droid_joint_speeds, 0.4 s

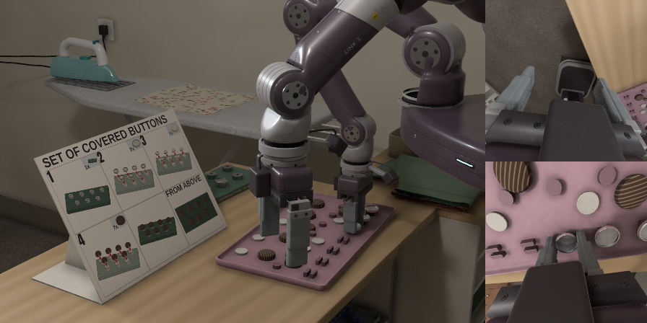R joints 50 52 43 121 0 -35 -2, 159 -305 806, 0 1 -100, -74 -67 0, 33. L joints 0 40 12 80 0 49 0, 535 191 1039, 0 0 -100, 0 -100 0, 94. Torso joints 796. Base. Camera 910 1104 1503, -31 -89 -33, -95 33 0

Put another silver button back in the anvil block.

[0.07, -0.38, -0.17, 0.29, 0.00, 0.26, -0.06, 0.73, 0.00, 0.00, 0.00, 0.00, 0.00, 0.00, 0.00, 0.00, 0.000, 0.000, 0.000, 0.000]
